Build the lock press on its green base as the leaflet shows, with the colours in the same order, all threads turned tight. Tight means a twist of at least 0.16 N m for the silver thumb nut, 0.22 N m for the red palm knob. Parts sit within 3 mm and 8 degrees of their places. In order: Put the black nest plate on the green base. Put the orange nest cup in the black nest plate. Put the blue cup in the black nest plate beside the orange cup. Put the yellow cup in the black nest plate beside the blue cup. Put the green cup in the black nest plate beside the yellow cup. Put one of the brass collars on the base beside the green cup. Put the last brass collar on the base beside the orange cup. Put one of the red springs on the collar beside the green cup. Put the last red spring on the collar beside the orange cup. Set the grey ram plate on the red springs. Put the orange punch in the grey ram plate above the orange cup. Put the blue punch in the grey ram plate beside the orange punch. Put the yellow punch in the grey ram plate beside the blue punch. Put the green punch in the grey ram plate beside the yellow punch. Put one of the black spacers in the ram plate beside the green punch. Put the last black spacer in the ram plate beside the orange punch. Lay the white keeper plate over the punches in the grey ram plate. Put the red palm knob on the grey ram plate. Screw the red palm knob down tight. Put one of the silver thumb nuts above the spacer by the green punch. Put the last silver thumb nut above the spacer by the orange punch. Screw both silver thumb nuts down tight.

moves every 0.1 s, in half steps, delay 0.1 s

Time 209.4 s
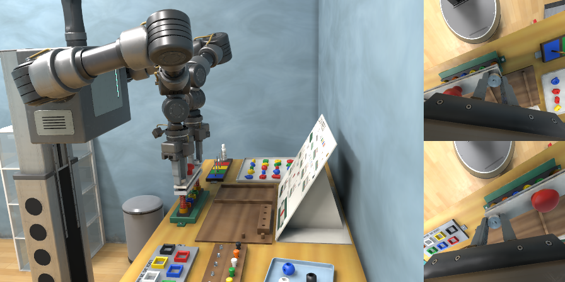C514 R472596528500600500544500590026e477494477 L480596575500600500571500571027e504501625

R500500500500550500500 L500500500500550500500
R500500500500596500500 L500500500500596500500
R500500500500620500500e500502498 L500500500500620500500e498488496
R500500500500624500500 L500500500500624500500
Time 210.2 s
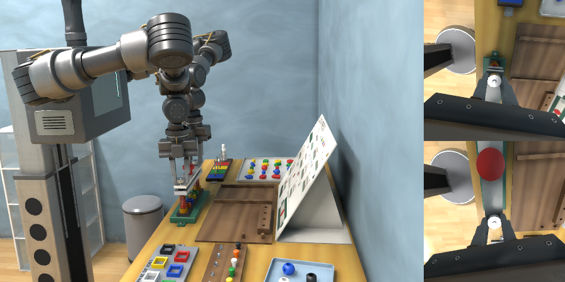C514 R472596528500600500599500488026e477495477 L480596575500600500590500457027e504499624

R500500500500624500500 L500500500500624500500
R498500500500624500500e500504498 L500500500500624500500
R498500500500624500500 L500500500500624500500
R498500500500624500500 L500500500500624500500e498492496
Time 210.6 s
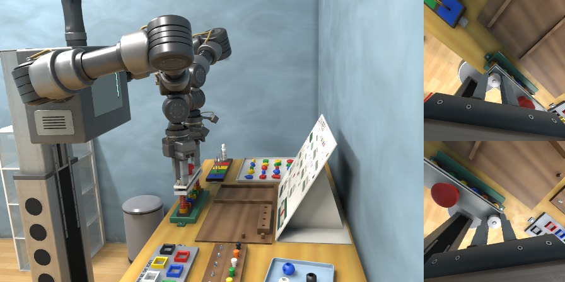C514 R472596528500600500552500415026e477497476 L480596575500600500522500402027e503498623

R498500502500624500500 L500500500500624500500
R498500502500626500500e502504498 L500500502500626500500
R498500502502624500500 L500500502500624500500
R498500502502624500500e500502498 L500500502500624500500e496490498
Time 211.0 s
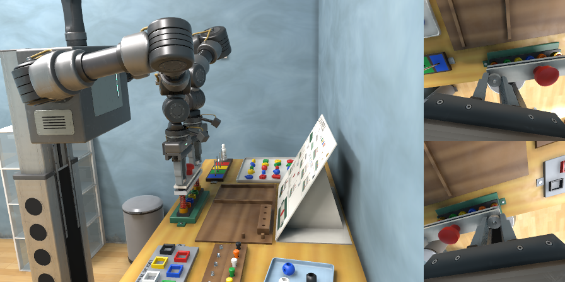C514 R472596528500600500466500406026e478498476 L480596575500600500438500422027e503496623

R498500502500624502500 L500500500500626500500
R500500502500624502500 L500500500500624500500
R500500502500626500500 L500500502500624500500e498490498
R500500502500622500500 L500500502500622500500
